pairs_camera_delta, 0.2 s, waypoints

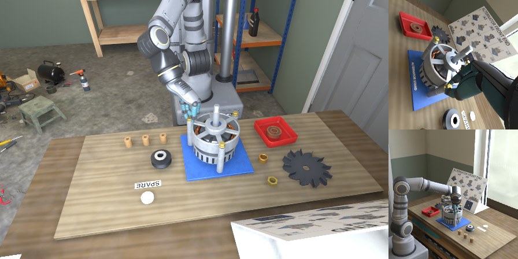R -12 -34 637, 1 73 68, 74 46 -50, 2, tips 11 29 104, 13 49 106, 6 37 57. Base. Camera 527, -1 -74 -67

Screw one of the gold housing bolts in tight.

position x=+0 y=-1 z=-2 rotation rx=-0.2 ry=+26.9 rz=+23.9 grip=-2 thumb thumb_x=+3 thumb_y=+15 thumb_z=-5 index index_x=+2 index_y=-15 index_z=-6 middle middle_x=+0 middle_y=+0 middle_z=-2 | base forward=+0 left=+0 turn_left=+0.0
